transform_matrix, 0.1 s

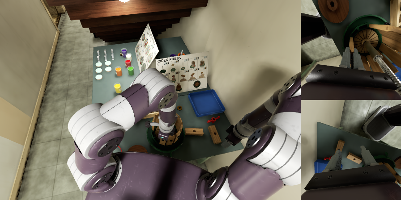R 339 -342 215, 0 0 -100, -78 63 1, 60. L 307 -6 198, -1 0 -100, 99 -12 -1, 11. Base. Camera 13 12 970, 56 11 -82, 19 -98 0
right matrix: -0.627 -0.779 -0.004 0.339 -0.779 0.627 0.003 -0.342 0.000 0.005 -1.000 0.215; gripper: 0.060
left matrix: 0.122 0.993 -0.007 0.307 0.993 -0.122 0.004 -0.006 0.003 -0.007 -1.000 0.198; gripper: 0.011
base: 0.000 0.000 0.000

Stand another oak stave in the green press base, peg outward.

right matrix: -0.627 -0.779 -0.003 0.339 -0.779 0.627 0.002 -0.342 0.001 0.004 -1.000 0.215
left gripper: 0.028
